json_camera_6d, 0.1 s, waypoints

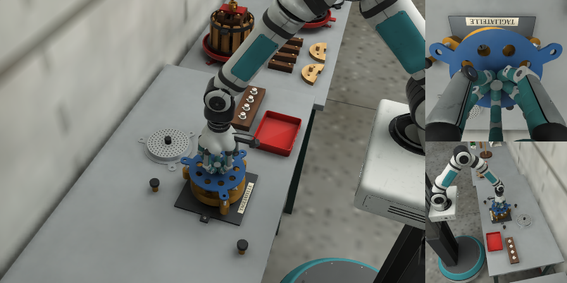R 13 67 1208, -2 72 69, -96 19 -22, 16, tips 0 -15 145, 15 -5 145, 10 13 146, -10 13 145, -14 -5 145. Base. Camera 1010, 2 -72 -69
{"arm": {"position": [0.013, 0.067, 1.208], "rotation": [0.291, 0.668, -0.685, -0.957, 0.189, -0.222], "gripper": 0.016, "thumb": [0.000, -0.015, 0.145], "index": [0.015, -0.005, 0.145], "middle": [0.010, 0.013, 0.146], "ring": [-0.010, 0.013, 0.145], "little": [-0.014, -0.005, 0.145]}, "base": [0.000, 0.000, 0.000]}

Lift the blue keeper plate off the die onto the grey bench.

{"arm": {"position": [-0.024, 0.122, 1.120], "rotation": [0.292, 0.664, -0.688, -0.956, 0.193, -0.220], "gripper": 0.001, "thumb": [0.000, 0.000, 0.136], "index": [-0.007, 0.002, 0.130], "middle": [-0.005, -0.007, 0.129], "ring": [0.005, -0.006, 0.130], "little": [0.007, 0.002, 0.131]}, "base": [0.000, 0.000, 0.000]}
